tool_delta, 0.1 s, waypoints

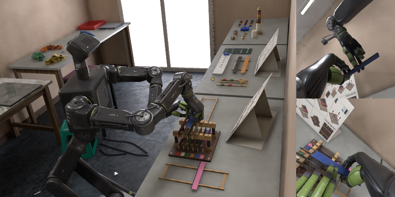R 117 815 1341, -32 94 13, 87 34 -36, 25, tips 15 27 125, 24 66 126, 6 67 125, -10 42 60, -22 40 55. L 117 818 1387, 88 34 -34, -33 94 7, 1, tips 15 -37 125, 25 -53 126, 6 -53 126, -10 -40 66, -22 -39 59. Base. Camera 1051, -6 45 89, 99 13 0

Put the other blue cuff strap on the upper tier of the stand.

R500500500499500500486t500504499i500497499m500499500r500500500l500500500 L500500500500500500499t501487495i498506497m500505497r500500497l501500497 B500500500
